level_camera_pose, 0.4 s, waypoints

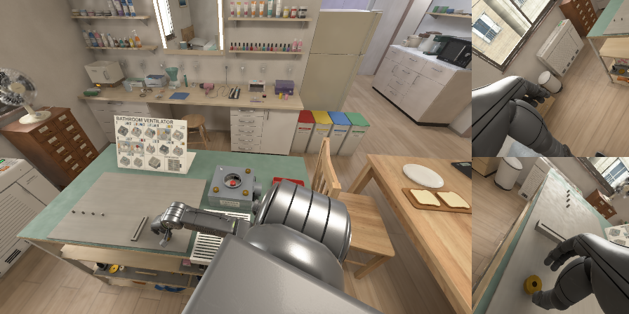R -285 702 325, 0 100 0, -94 0 35, 38, tips 12 14 105, 20 64 105, 5 65 105, -8 34 55, -18 33 50. L -486 337 -297, 0 100 0, 89 0 -46, 81, tips 13 10 103, 18 -89 104, 3 -90 105, -11 -90 102, -24 -88 86. Base. Head -62 42. Camera 757, 0 67 74, 100 0 0
R429676331500600500406500535038t500500500i500500500m500500500r500500500l500500500 L379584176500600500589500454081t500500500i500500500m500500500r500500500l500500500 B500500500 E500500

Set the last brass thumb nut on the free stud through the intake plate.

R429684331500600500406500534038m500499500r500500499l500500499 E501500
